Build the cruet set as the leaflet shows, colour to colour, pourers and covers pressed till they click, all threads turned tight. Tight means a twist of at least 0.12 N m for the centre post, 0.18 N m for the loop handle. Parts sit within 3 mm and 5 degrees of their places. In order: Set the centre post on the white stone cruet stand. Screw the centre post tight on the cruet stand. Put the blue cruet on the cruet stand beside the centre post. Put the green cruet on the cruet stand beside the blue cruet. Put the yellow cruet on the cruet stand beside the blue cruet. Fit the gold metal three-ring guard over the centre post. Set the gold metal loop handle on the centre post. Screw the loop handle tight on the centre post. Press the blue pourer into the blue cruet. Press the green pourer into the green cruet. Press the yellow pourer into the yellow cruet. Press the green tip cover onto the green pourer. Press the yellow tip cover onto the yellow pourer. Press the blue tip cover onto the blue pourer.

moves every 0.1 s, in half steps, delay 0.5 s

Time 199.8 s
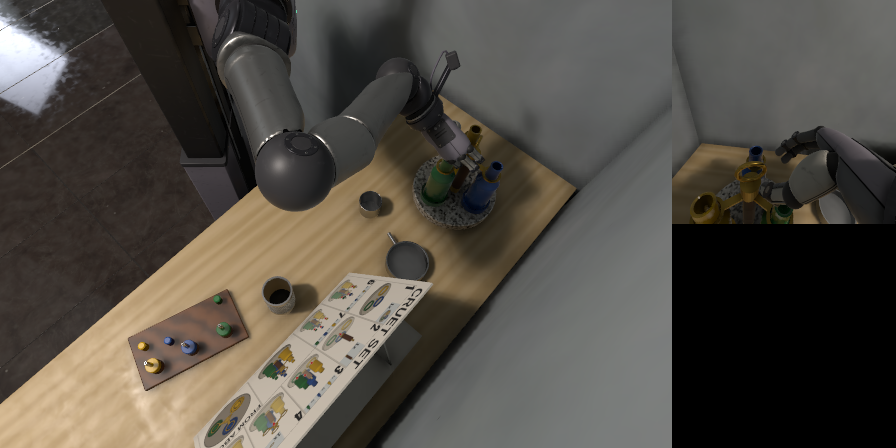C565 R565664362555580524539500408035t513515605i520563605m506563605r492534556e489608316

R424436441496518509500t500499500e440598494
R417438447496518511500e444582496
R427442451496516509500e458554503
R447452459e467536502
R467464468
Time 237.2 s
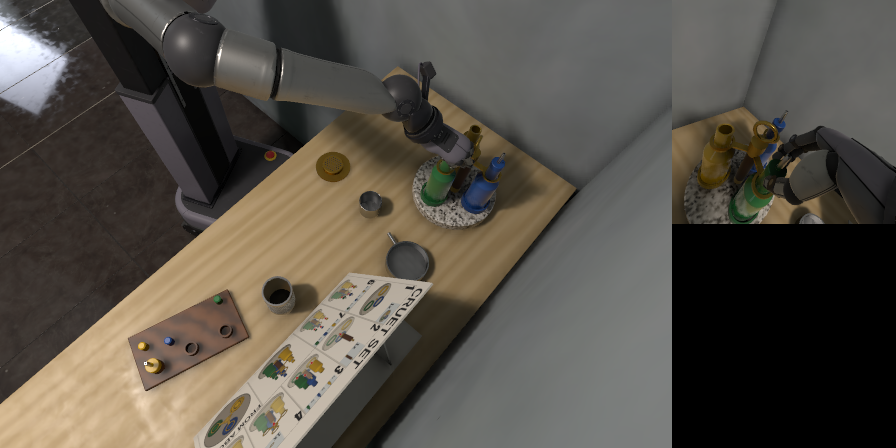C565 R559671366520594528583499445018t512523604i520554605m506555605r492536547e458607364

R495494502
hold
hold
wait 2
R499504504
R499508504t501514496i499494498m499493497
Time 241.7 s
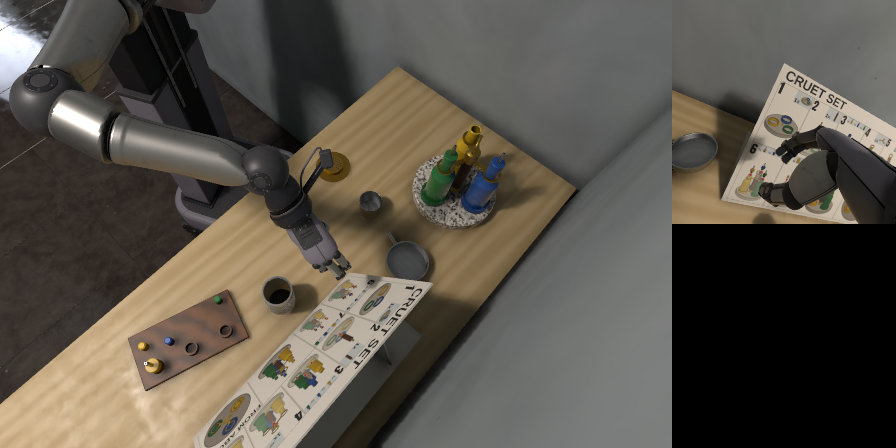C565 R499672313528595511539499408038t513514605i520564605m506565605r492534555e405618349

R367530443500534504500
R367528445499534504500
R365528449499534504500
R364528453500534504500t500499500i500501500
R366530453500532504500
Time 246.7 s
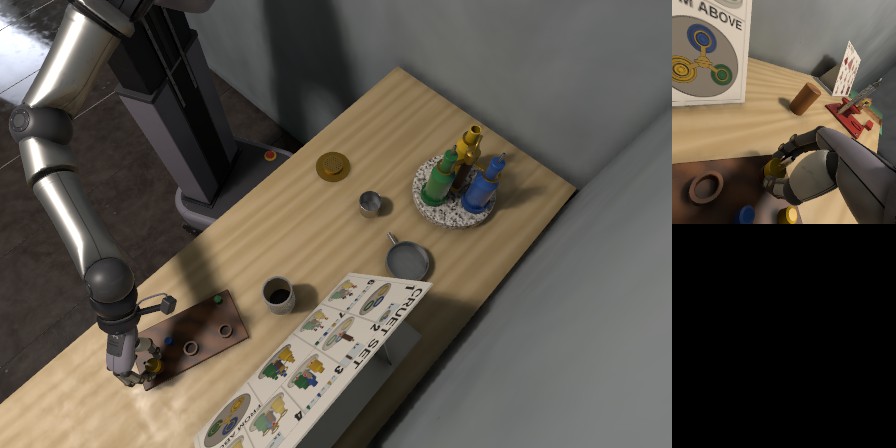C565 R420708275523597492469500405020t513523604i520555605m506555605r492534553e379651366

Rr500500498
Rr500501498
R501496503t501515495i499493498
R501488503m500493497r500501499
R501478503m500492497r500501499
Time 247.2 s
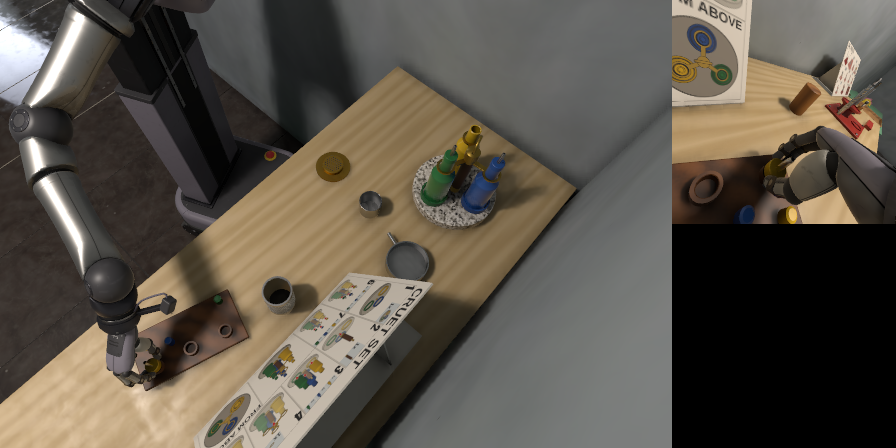C565 R420708275523597492469500405019t513523604i520555605m505555605r492534550e379651366

R501472503t501515495
R502470501
R502478501t501516495i499492498r500501499
hold
Rt501517495m500491497
hold
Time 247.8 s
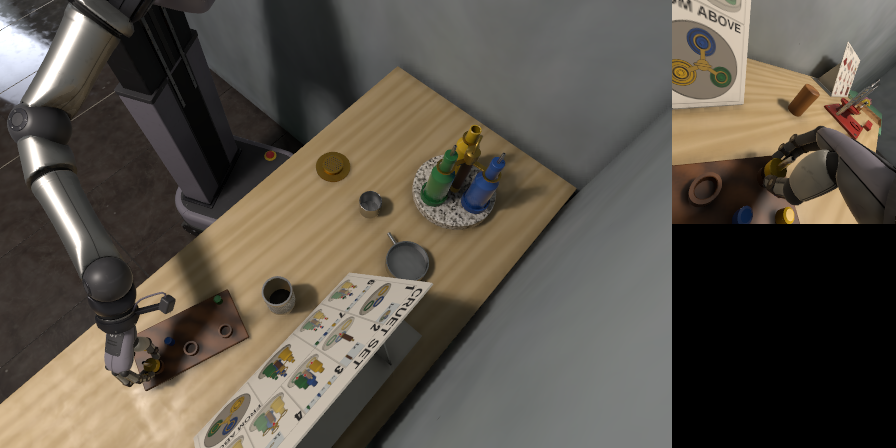C565 R420706276523597492469500405019t513524604i520555605m505555605r492536548e379650366

hold
hold
Re495472490
Re495452479
Re494436476
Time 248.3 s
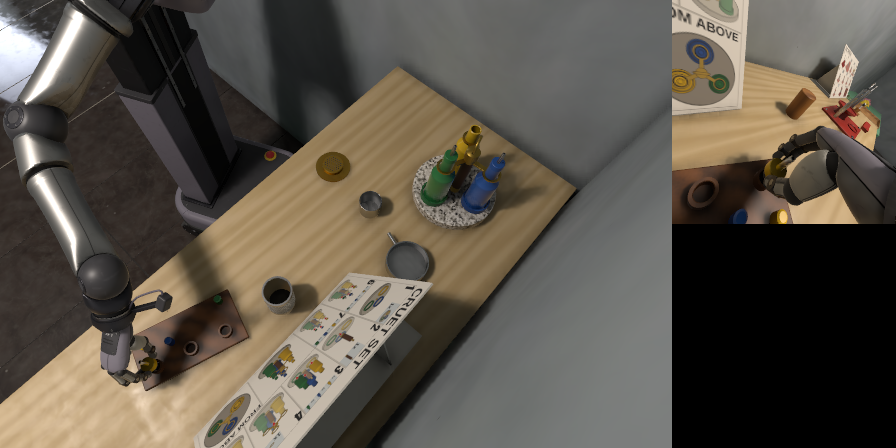C565 R420704275523597492469500405019t512524604i520554605m505555605r492536547e378649366

R501498503e498434476
Re505436474
Re509440478
Re512444479
Re517446479
Re518452481
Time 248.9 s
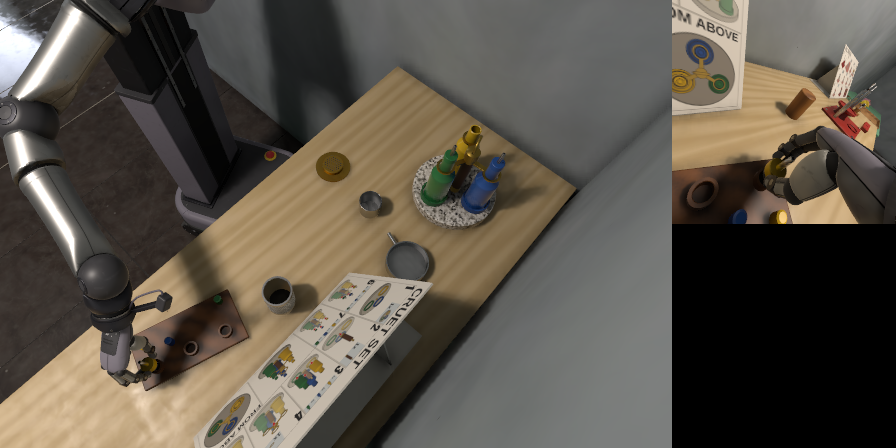C565 R419704275523597492469500405019t512524604i520554605m505555605r492536547e377641363

Re520456482
R504498501e518462486
Re518466487
Re520468486
hold
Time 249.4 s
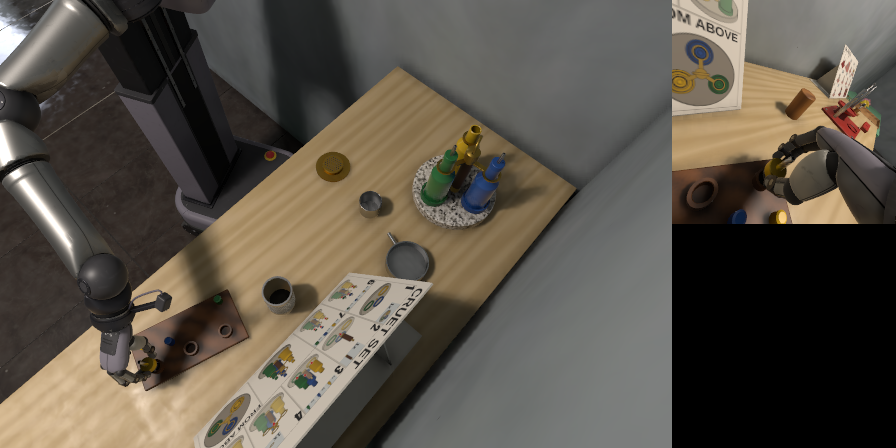C565 R419703275523597492469500405019t512524604i520554605m505555605r492536547e379630359

hold
R501498503
hold
hold
R502482505
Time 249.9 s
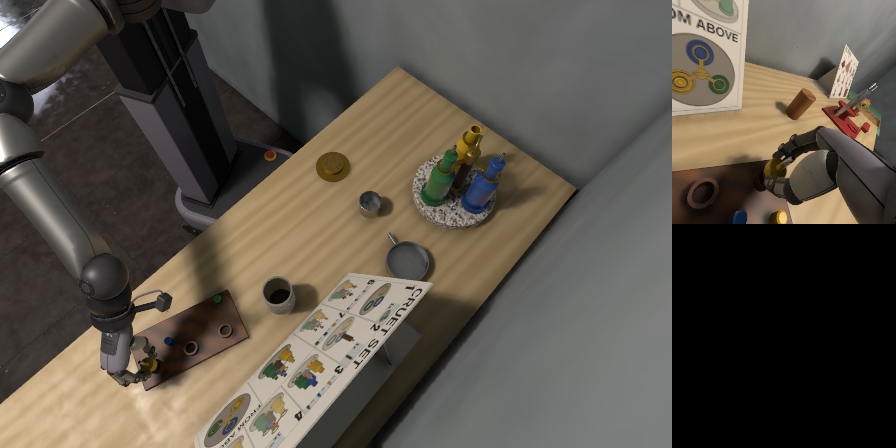C565 R420703275523597492469500405019t512524604i520554605m505555605r492536547e382623357

R509466510500496500500
R524444526500488500500
R543432544500480500500
R563426565500472500500
R580428582500466500500
R590436594500464500500
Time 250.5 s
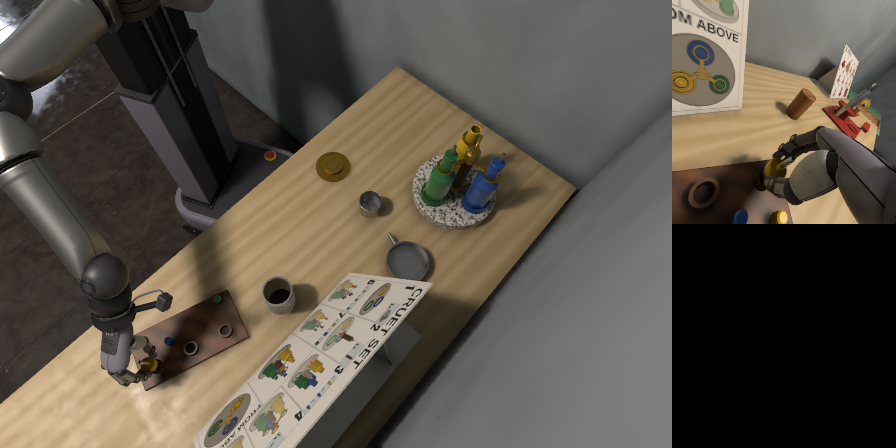C565 R420702276523597492469500405019t512524604i520554605m505555605r492536547e381622357

R597444599500462500500
R602452603500462500500
R603458605500462500500
R605464606500462500500
R605466606500464500500
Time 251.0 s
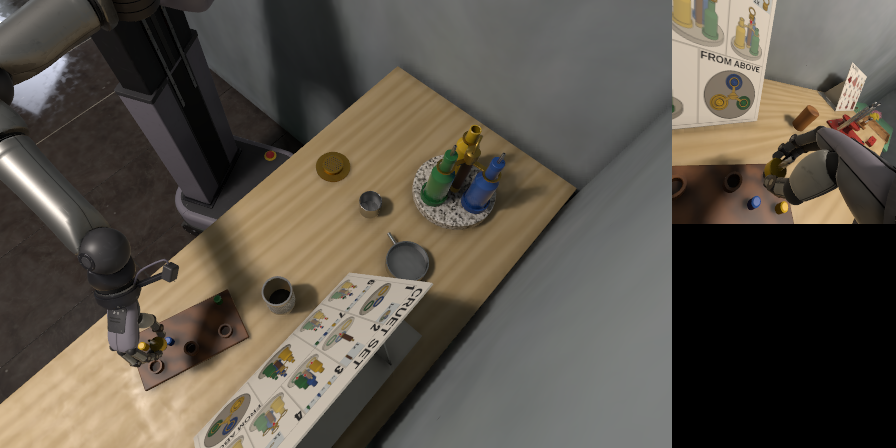C565 R430690286524597496484500401019t512524604i520554605m505555605r492536547e374619362

R608468605502464501500
R608468603502464501500
R611468602502462501500
R614468601500462500500
R615468597500462500500
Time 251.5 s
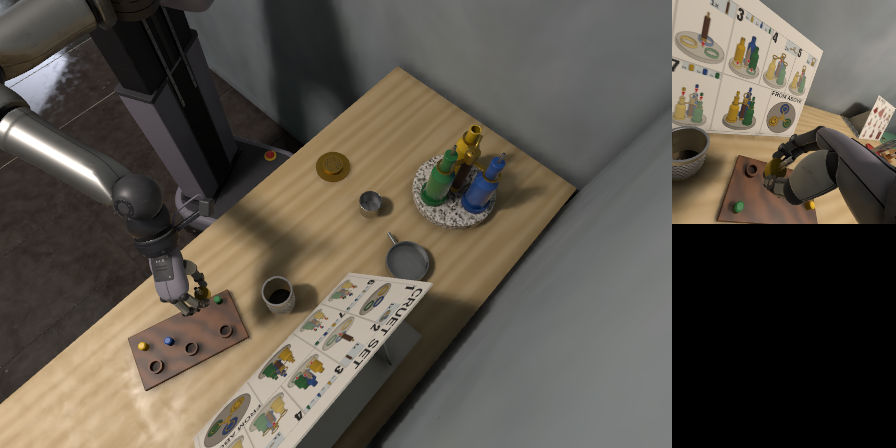C565 R450681306524597502510499400019t512524604i520554605m505555605r492536547e373619363

R616468593500462500500
R620468590500462500500
R622468589501462498500
R624470585501462498500
R624468584501464498500t502517495i498491497
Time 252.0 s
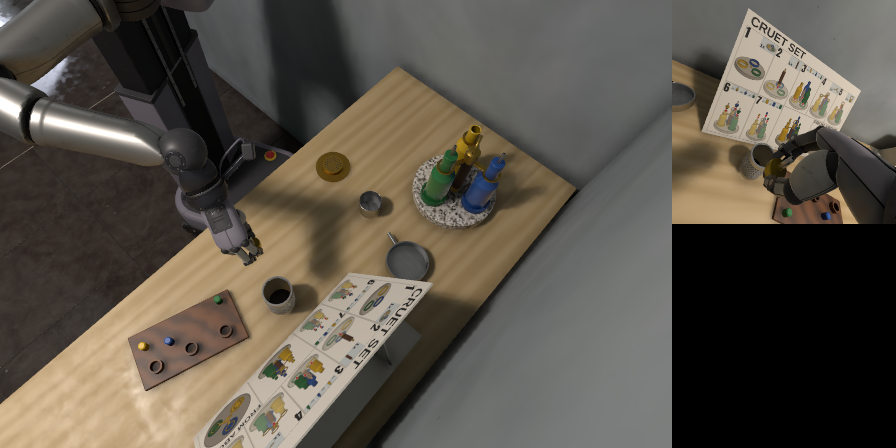C565 R472675326522597508534500406019t512524604i520554605m505555605r492536547e382620357

R626468580500464500500
R629468577500464500500
R630468575500462500500
R631468571500462500500
R634468570501462498500
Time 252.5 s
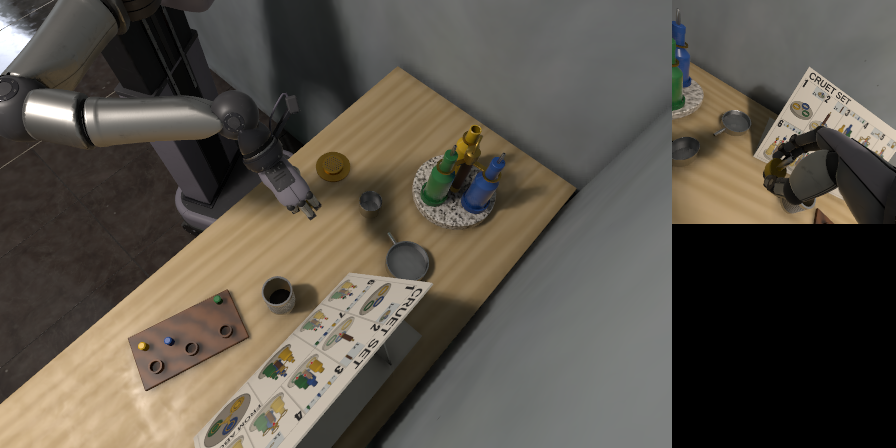C565 R496669344520597514558500418019t512524604i520554605m505555605r492536547e401622350

R635468566501464498500
R635470566499464497500
R634474564499464497500e627510544
R630480562499466497500e625514554
R625486560500466500500e621514565
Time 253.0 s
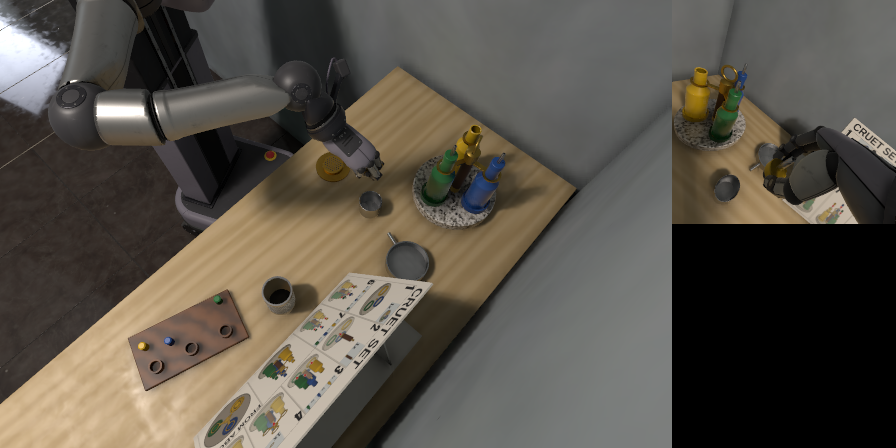C565 R522663358515597519576501436019t512524604i519554605m505555605r492536547e426621349

R623494559500468500500e618508577
R619504558500468500500
R609522552499470497500
R593538544499472497500
R563548530499480497500
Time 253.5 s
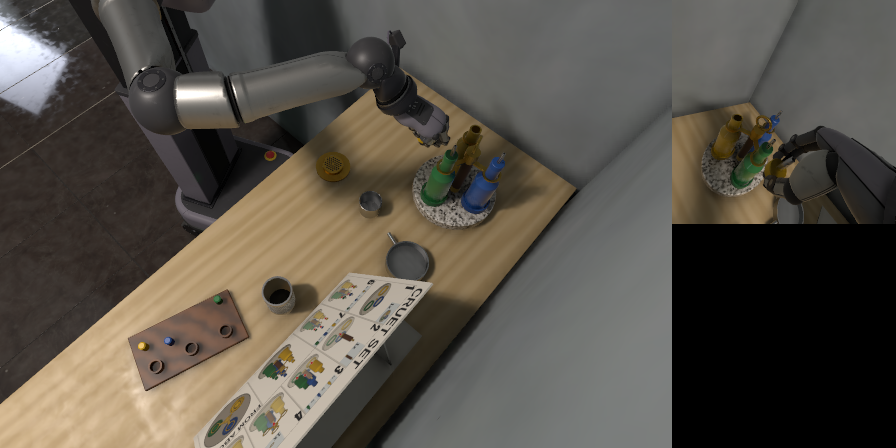C565 R549658370510597522590500456019t512524604i519554605m505555605r492536547e451621357

R536546518
R514532508
R503518503498498499500
R499506502
hold
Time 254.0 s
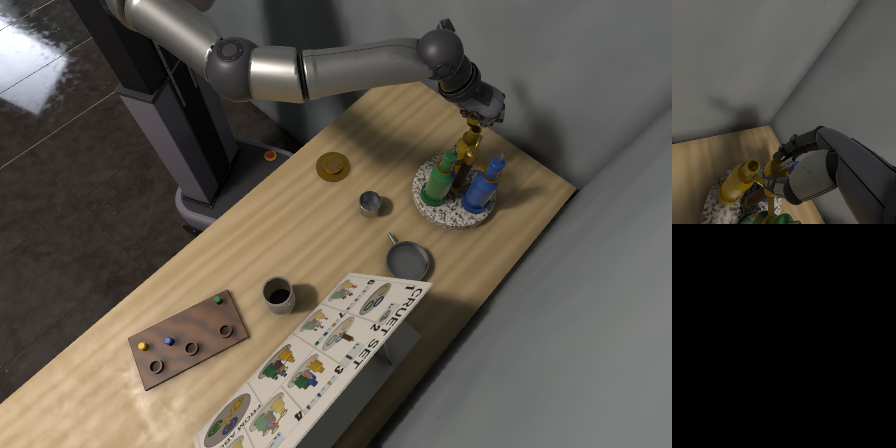C565 R571661380505597524597501477019t512524604i519554605m505555605r492536547e472623376

hold
hold
hold
hold
R497498503
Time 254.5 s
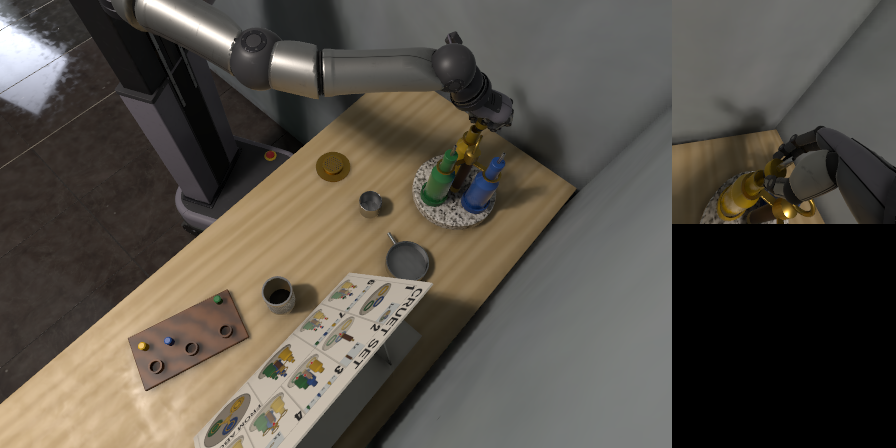C565 R574666382504597524598500480019t512524604i519554605m505555605r492536547e474625379

R495496502
hold
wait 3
R499498504
hold
R498500506498500499500
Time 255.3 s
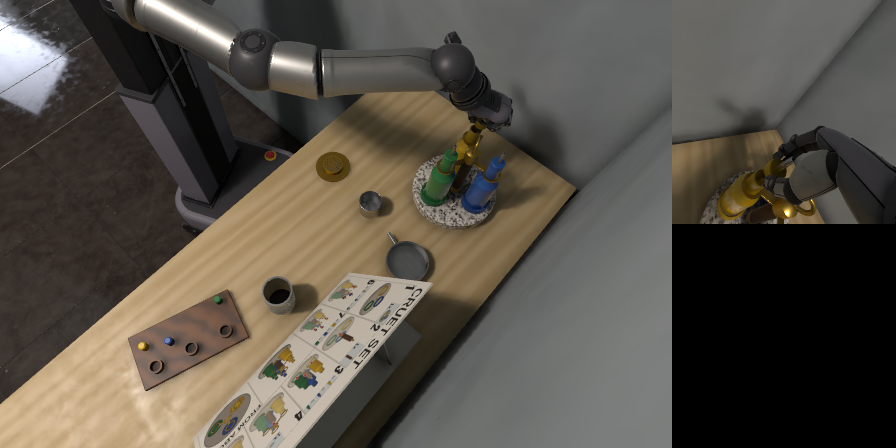C565 R574666382504597524598500480019t512524604i519554605m505555605r492536547e474625378

R496504511493500497500
R495508513490500498500
R496512511
R496516509494500498500
R497518507
R498514506
hold
R497504503
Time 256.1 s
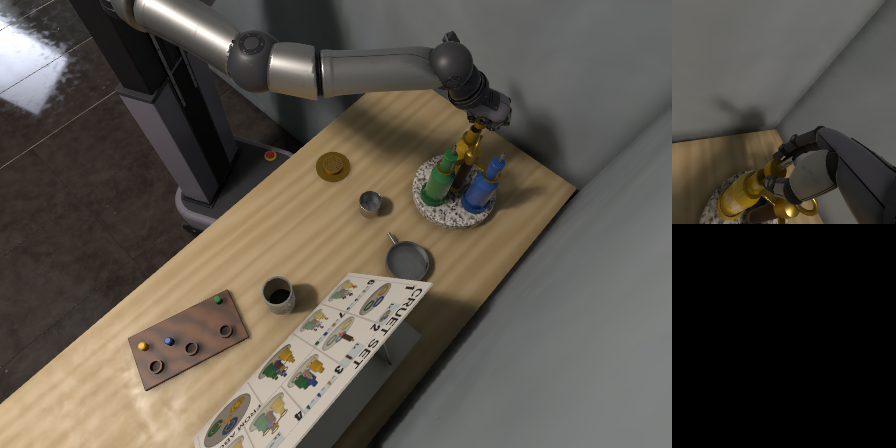C565 R573667383505598520598499480019t512524604i519554605m505555605r492536547e473626377

hold
hold
R499498502
hold
hold
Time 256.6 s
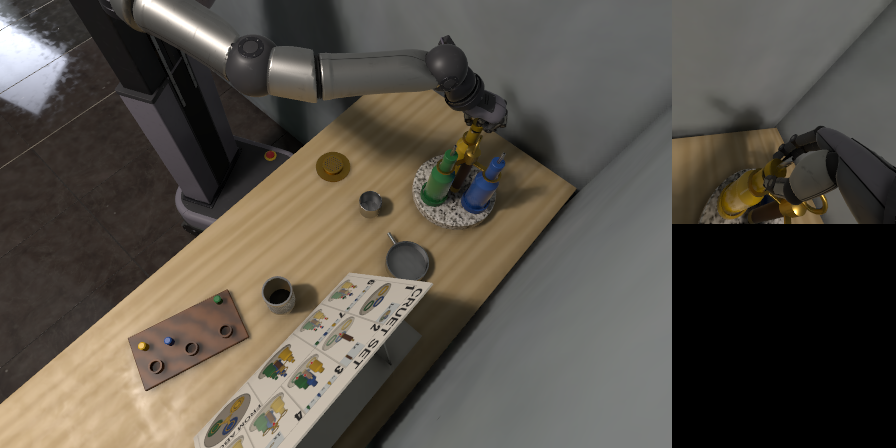C565 R573670383506598519598498480019t512524604i519554605m505555605r492536547e473627376

hold
R499504504t502521492i499490497m500489495
R499512502t502522492
R499518502i499489497m500488495
R501520503
R501520503
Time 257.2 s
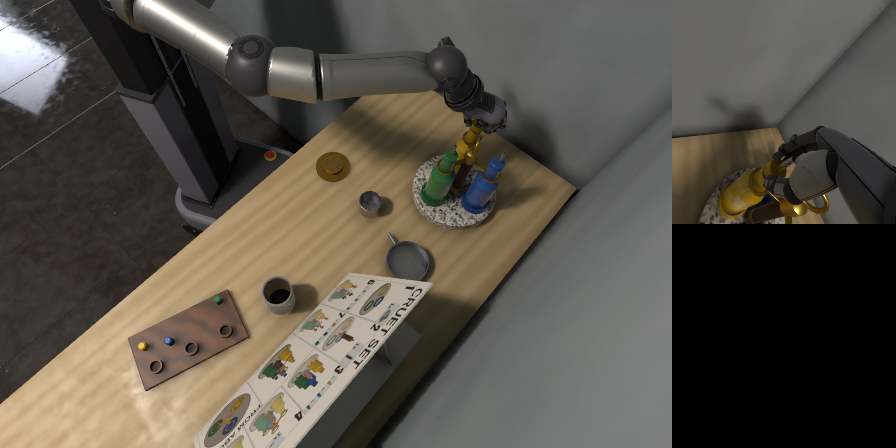C565 R573671383506598519598498480019t512524604i519554605m505555605r492536547e473627376

R501524503499500502500
R504524501
R504520501
R501512503
R499502502
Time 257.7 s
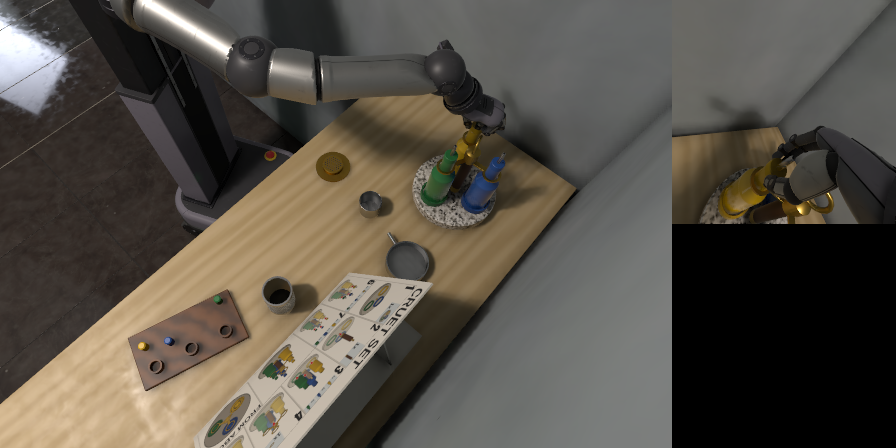C565 R573672383507598519598497480018t513524604i520554605m506555605r492536547e473628377

R499492502
R497486501
R497486503
R497486503
hold
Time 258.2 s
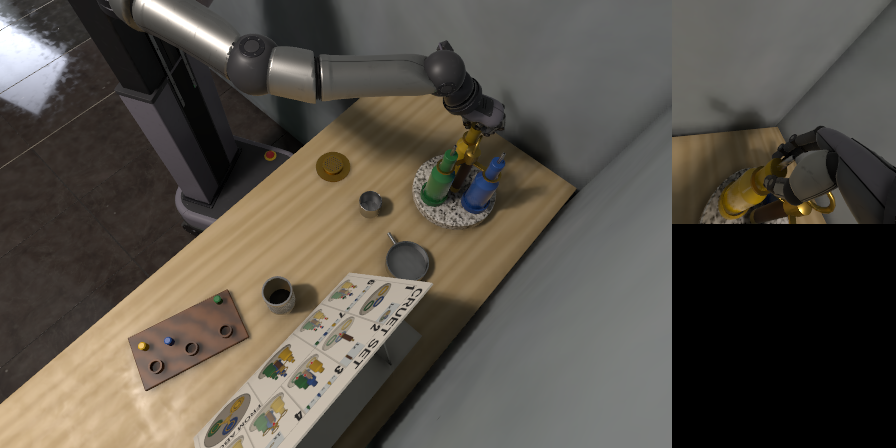C565 R573673383506598519598497480018t513524604i520553605m506555605r492536547e473628378

hold
hold
hold
R499504504
R499508504t502517494i498492497m499491496
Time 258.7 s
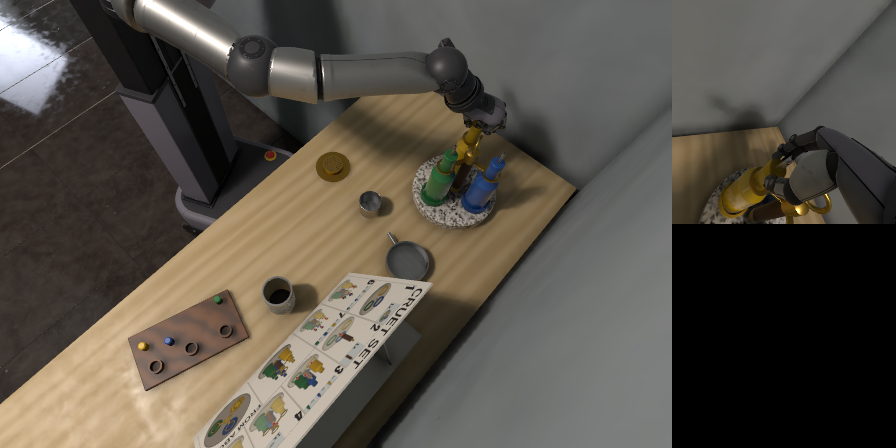C565 R573671383506598519598498480018t512524604i520554605m506555605r492536547e473627377

R499510504t501506499i499497499m500497499
Rt500499500i500501500m500501500
Rt500498500i500502500m500502500
Rt500497500i500503500m500503500
Rt500496500i500504500m500504500
Rt500494500i500507500m500506500r500499504
Rt500496500m500504500r500497505
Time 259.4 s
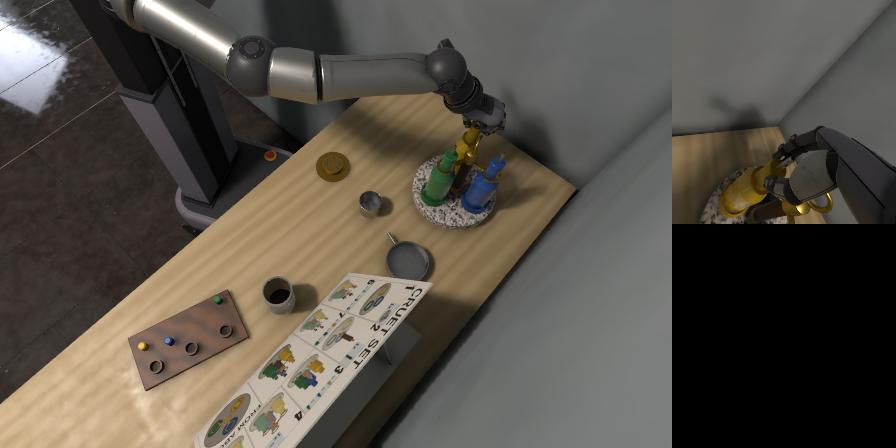C565 R573672383506598519598498480020t512523604i520554605m506555605r492536547e473627377

Ri500503500r500498506
Rr500499505
hold
Rr500500502
Rr500500501
